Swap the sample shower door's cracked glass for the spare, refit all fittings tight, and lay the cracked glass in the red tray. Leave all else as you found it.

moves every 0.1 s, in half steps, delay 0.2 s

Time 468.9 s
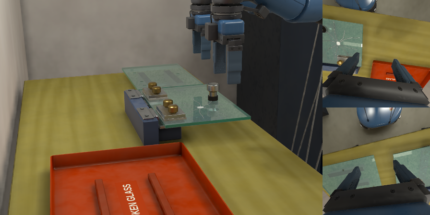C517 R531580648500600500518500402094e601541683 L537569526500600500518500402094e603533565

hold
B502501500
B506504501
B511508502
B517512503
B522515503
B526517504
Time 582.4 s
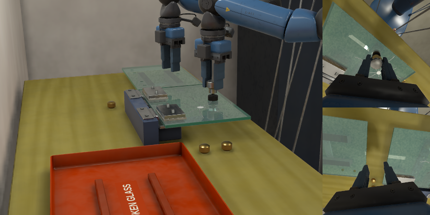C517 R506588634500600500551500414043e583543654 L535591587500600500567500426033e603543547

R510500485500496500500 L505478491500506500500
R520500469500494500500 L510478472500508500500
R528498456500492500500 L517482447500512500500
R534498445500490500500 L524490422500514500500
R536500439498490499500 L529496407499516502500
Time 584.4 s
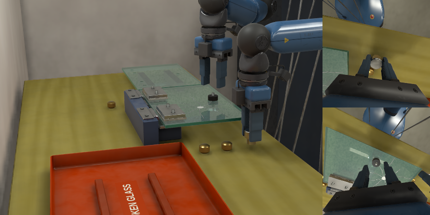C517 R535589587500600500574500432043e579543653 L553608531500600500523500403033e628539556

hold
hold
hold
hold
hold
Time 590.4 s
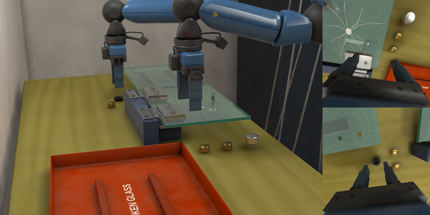C517 R464599640500600500523500403042e543535649 L516589544500600500523500403094e595542547

R541474446500500497540 L477502525
R554488430500500497535 L476502527
R563496422 L474500525
R565500419 L478500524
R564500418 L481502521
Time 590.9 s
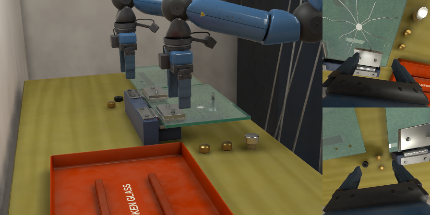C517 R475590626500600500523500403094e551538646 L510590550500600500523500403094e590542548

R561500421 L485504516
R558502426 L488502511
R544504443 L494502508
R526506465 L496502505
R513506484 L499502502
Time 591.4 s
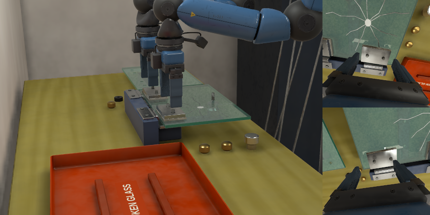C517 R492590605500600500523500403094e561540643 L505590555500600500523500403094e585541549

R504502495
hold
hold
hold
hold
hold
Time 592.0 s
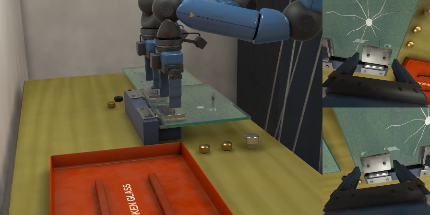C517 R494591601500600500523500403094e562541643 L505591555500600500523500403094e584541549

R500508500 L502508501
R499518502 L502518501
R500522503 L500522500
R502522501 L500520500
R500520500 L500520500
R500514500499500502482 L501516498500500500482
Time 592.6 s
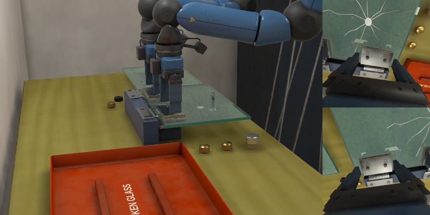C517 R494595602500600500523500403094e562541643 L505595555500600500523500403094e584541549

R500508500 L501508498
L500502500
hold
hold
hold
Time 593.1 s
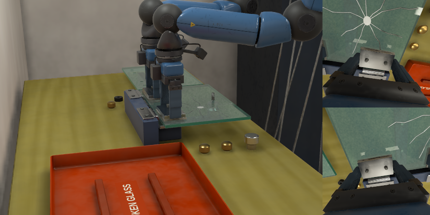C517 R494597602500600499523499403089e563541643 L505597555500600500523500403089e585541549

hold
R500482500 L502484501
R500466500 L502466501
R501458498 L500458500
R501458498 L498458499
R493466497 L491468498
R478478495 L480478496
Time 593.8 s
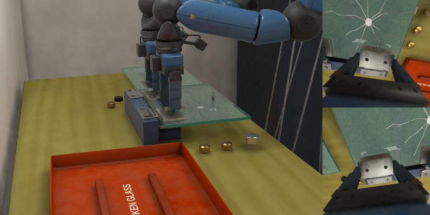C517 R494591601500600499523499403089e563541643 L505591555500600500523500403089e585541549

R453488488 L452488492
R428494481 L428494488
R414498476 L411496482
R409500476 L408498480
R418504477502500501500 L416504483
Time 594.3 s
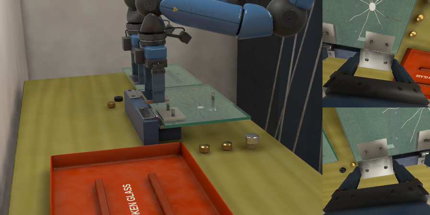C517 R482587598500600500523500403089e553538638 L493587553500600500523500403089e574538549

R433512482 L430514487
R452530487 L451530491
R469548490 L469548493
R485568496 L484568497
R496580499 L496580499
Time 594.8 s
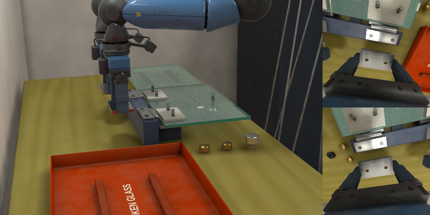C517 R462593593500600500523500403089e534528630 L473593549501600500523500403089e553528548

R501570498 L502570501
R503552500 L502552501
R503534500 L502534501
R504522501500500500510 L504522501500500500510
R504510501 L504508501
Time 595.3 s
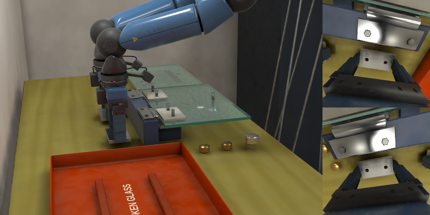C517 R461612592500600500523500403089e527521626 L471612549500600500523500403089e545522548

L503500500
R502500501 L502500501
hold
hold
hold
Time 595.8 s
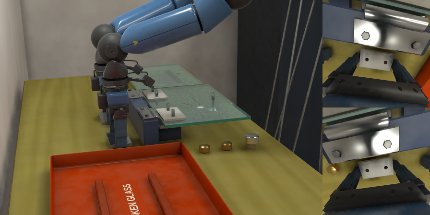C517 R461613592500600500523500403094e526520625 L472613549500600500523500403094e544521548

hold
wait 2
R500482500 L501484498
R500464500 L501464498
R503442500 L500440500
R504426501 L502424501
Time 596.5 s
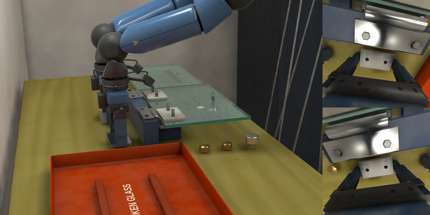C517 R461612592500600500523500403094e527521626 L471612549500600500523500403094e545522548

R509426505 L511426499
R514438511500498500469 L520438498500502500469
R516458513500488500500 L520460498500512500500
R515480510500476500500 L517480498500524500500
R515490510501470498500 L518488497498530499500
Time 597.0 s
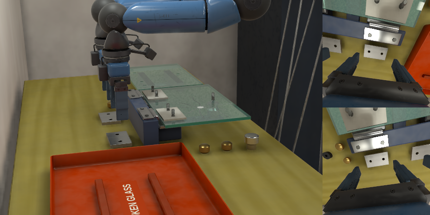C517 R463594593499600500524500403094e534528630 L474594548500600500522500403094e553528548

R514492511501466498500 L519490495498534499500
R517494514500464500500 L522494495501536498500
R521494515500464500500 L524496496500534500500
R523496516500464500500 L528498497500534500500
R525498517500466500500 L529498495500536500500
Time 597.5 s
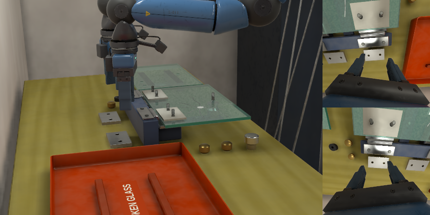C517 R467590597500600500551500414063e539531633 L479590547500600500493500400063e559531548

R525500517500466500500 L529500495500536500500
R525500517500464500500 L529500495500534500500
R525500517501464498500 L529500495500534500500
R523500516501466498500 L529500495500536500500
R523500516500466500500 L529500495498536499500
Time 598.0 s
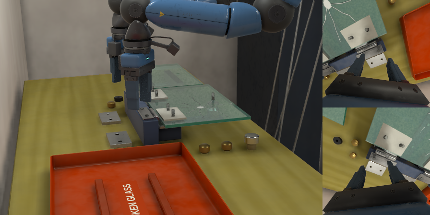C517 R475590602500600500579500439063e547536637 L488590546499600500457500410063e569536547

R526500519500466500500 L529500495498534499500
R525500517500464500500 L531500497500534500500
R525500517500464500500 L529498495500534500500
R525500517500466500500 L529500495500534500500
R525500517500466500500 L529500495500534500500
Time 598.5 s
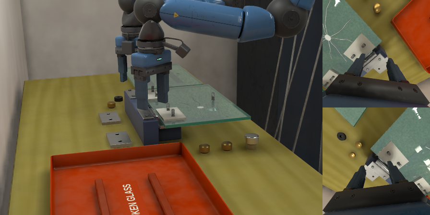C517 R481590606500600500594500466063e553538640 L495590545500600500431500427063e575538547

R528500520500466500500 L532500495500534500500
R529500521500468500500 L535500495500534500500
R526502519500468500500 L532502495500534500500
R521504515501466498500 L527504496498534499500
R514504508501470498500 L517504498498530499500
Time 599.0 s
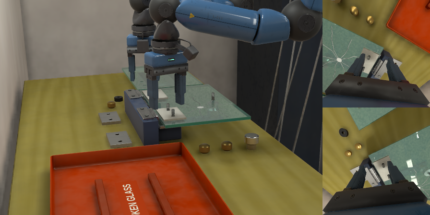C517 R488590611500600500600500499063e561540644 L504590544499600500411499454063e584540547

R505504504500476500500 L507504498501524498500
R500502500500486500500 L501502498
R500500500 L500500500500504500500
hold
hold
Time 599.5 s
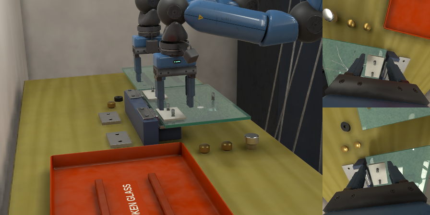C517 R491591614500600500597500523063e564541646 L508591543500600500403500477063e587541547

hold
hold
hold
R500510500 L500510500
R502522501 L500522500
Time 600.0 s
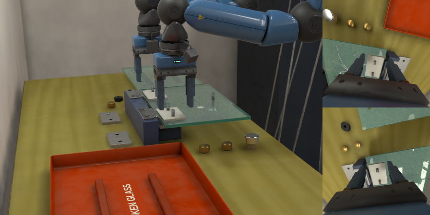C517 R491591614500600500597500523063e564541646 L508591543500600500403500477063e587541547

R502526501 L503526500
R500526500 L503526500
R500524500 L500524500
R500520500499502502481 L500520500500500500481
L500512500
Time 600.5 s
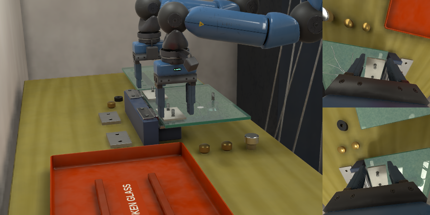C517 R491596614500600500597500523063e564541646 L508596543500600500403500477063e588541547

R500502500500500500500
hold
hold
hold
hold
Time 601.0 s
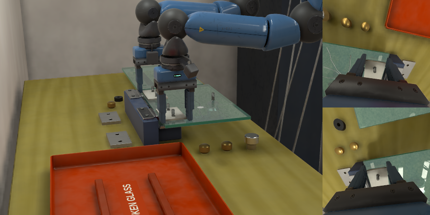C517 R491599614500600500597500523057e564541646 L508599543500600500403500477057e588541547

R502480501 L500480500
R502462501 L500460500
R500456500 L500454500
R498456499 L500458500
R494466498 L493468499
R482480493 L481478498
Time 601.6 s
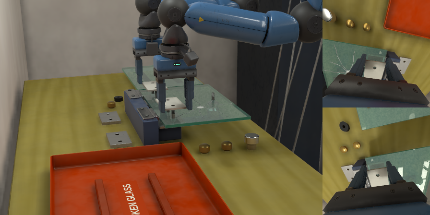C517 R491591614500600500597500523057e564541646 L508591543500600500403500477057e588541547

R456490488 L456488490
R433494482 L432494486
R416496476 L416498483
R411500477 L409500483
R417506479 L413504484
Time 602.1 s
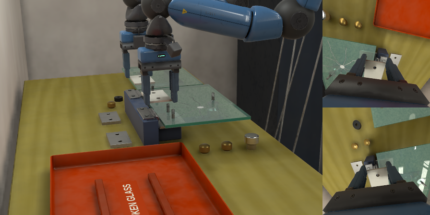C517 R480587611500600500597500523057e555539642 L497587541500600500403500477057e578539546

R428512481 L426512487
R446526484 L446528490
R465544490 L465544492
R482564493 L481564495
R494576498 L493578499
